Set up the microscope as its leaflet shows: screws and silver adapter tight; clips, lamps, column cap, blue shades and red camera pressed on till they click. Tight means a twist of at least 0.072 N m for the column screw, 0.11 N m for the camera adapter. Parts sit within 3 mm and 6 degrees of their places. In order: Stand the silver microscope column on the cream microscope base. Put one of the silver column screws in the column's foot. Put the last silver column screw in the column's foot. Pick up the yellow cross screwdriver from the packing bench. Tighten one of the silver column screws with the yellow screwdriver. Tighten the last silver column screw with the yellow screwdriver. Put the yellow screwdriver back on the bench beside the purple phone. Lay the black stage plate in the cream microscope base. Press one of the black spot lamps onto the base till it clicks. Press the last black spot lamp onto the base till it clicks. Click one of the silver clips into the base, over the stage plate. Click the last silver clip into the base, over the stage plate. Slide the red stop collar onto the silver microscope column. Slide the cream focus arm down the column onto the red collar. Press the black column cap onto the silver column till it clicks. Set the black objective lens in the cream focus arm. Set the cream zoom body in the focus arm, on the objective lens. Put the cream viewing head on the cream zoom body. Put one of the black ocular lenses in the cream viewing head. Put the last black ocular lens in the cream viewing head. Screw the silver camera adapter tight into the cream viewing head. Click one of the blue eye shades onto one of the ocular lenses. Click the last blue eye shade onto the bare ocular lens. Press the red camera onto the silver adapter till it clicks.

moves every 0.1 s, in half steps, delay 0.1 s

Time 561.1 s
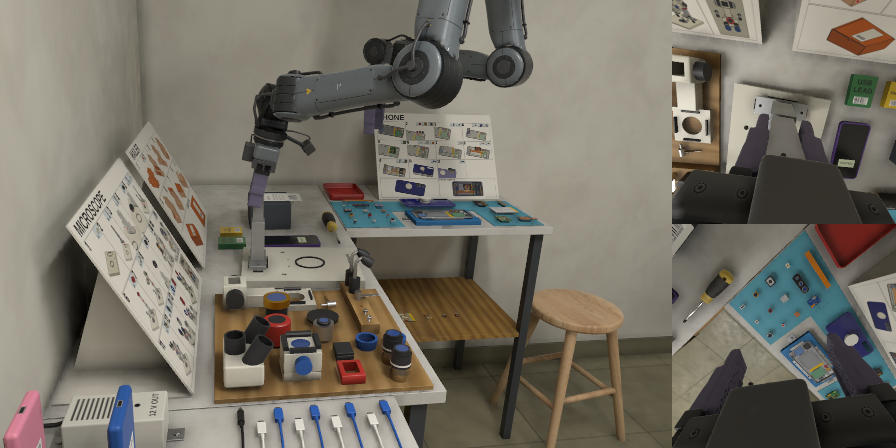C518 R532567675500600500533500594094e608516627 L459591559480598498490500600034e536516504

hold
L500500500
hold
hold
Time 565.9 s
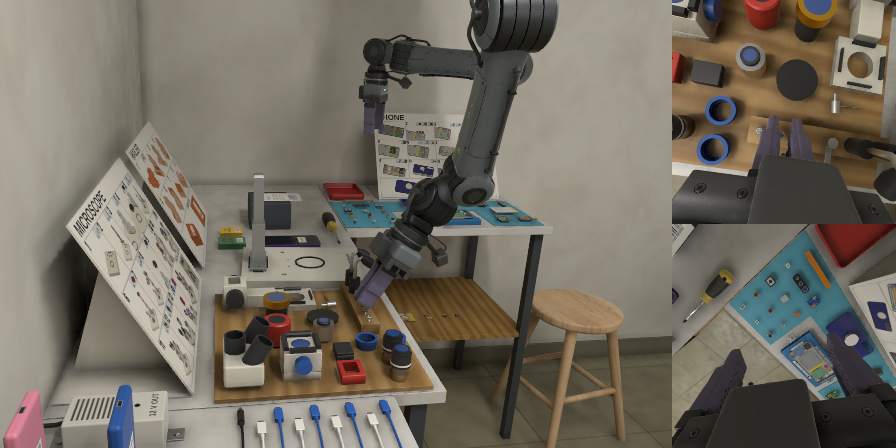C518 R532567675500600500533500594094e608516627 L515618497448585491484500599013e557494465

hold
L500504500
hold
L500500500500500500487
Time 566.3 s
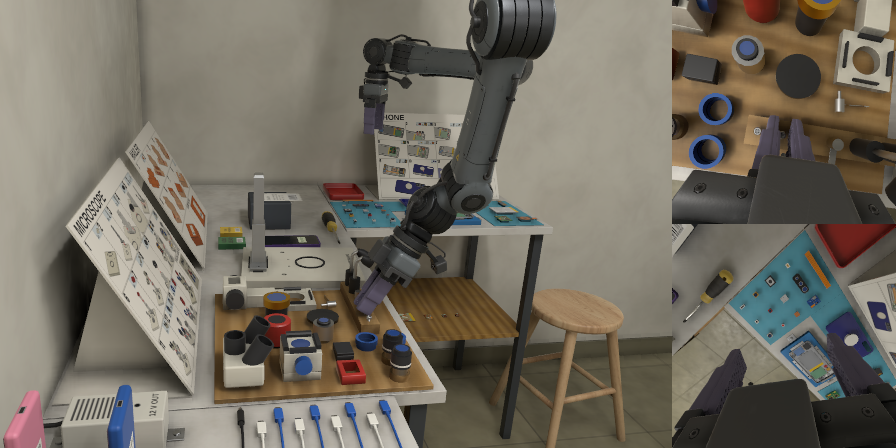C518 R532567675500600500533500594094e608516627 L515620497448585491484500599013e557495466

hold
hold
hold
hold
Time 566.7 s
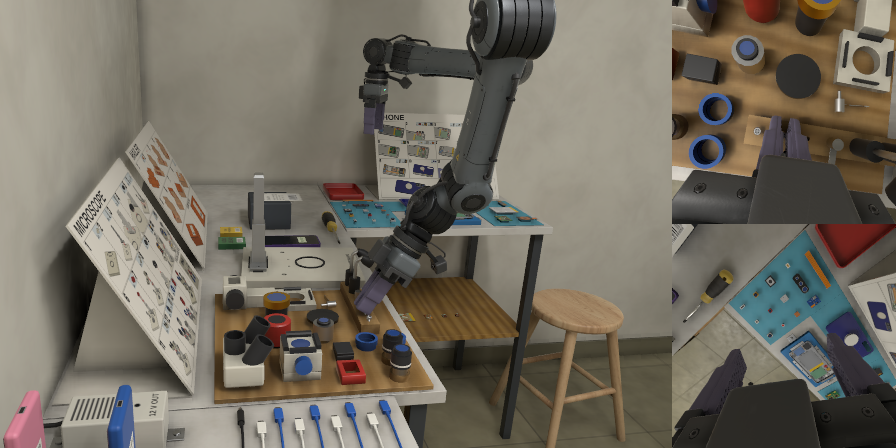C518 R532567675500600500533500594094e608516627 L515620497448585491484500599008e557495466

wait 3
L500482503
L496466508
L487460526
L480460545
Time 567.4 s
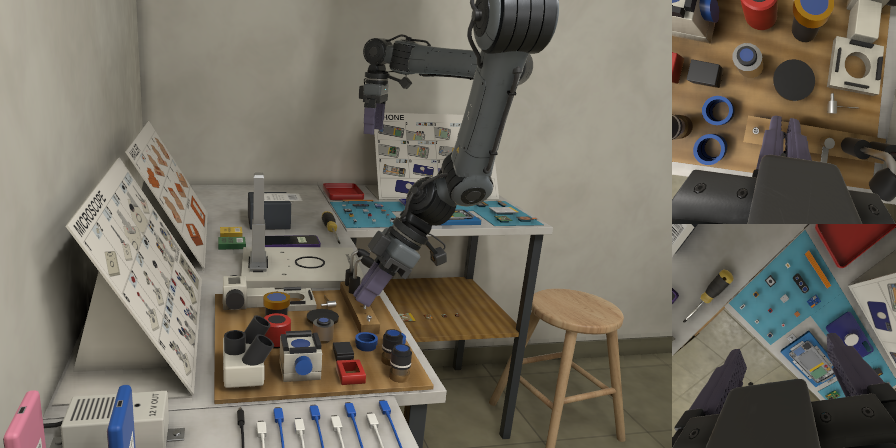C518 R532567675500600500533500594094e608516627 L513614499448585491484500599008e557492463

L469452564501502502500
L465444575e484502500
L462440577500502500500e483508504
L462440580e486514511
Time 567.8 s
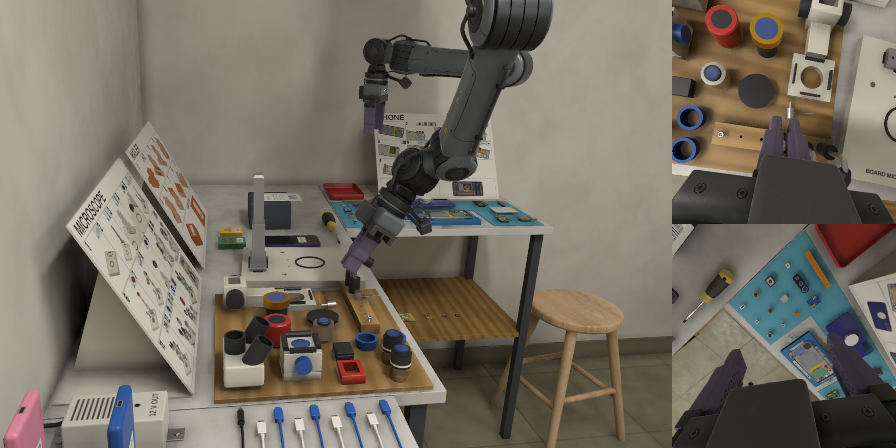C518 R532567675500600500533500594094e608516627 L506602514448585492485500599008e554492463

L462438580500502500500
L462440580
L458450581498502501500
L452462583
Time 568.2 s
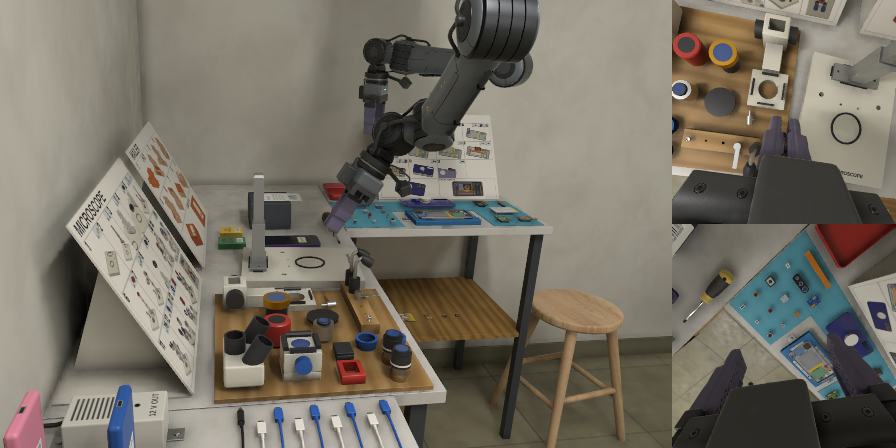C518 R532567675500600500533500594094e608516627 L497590532448585493487500599008e551498468

L444478587501502502500
L440492585e469546564
L437500585500504500500
L436500586
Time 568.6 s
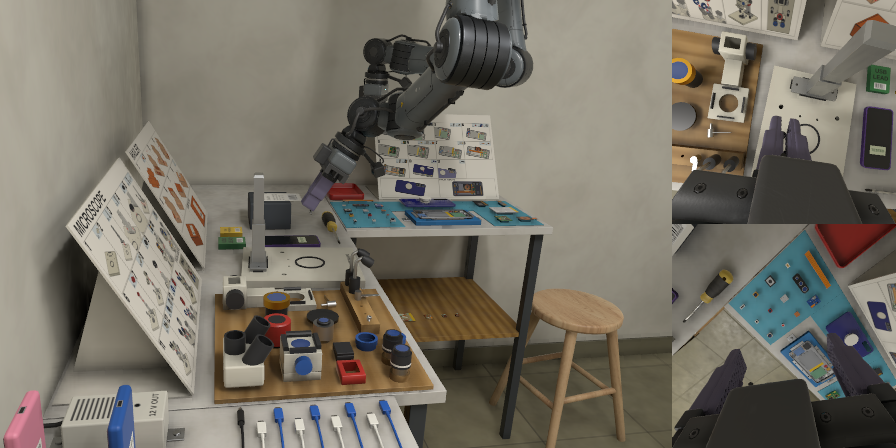C518 R532567675500600500533500594094e608516627 L484587550447585494488500599008e545508483

L436500586500502500500
L439502580500502500500
L445514565
L453532546
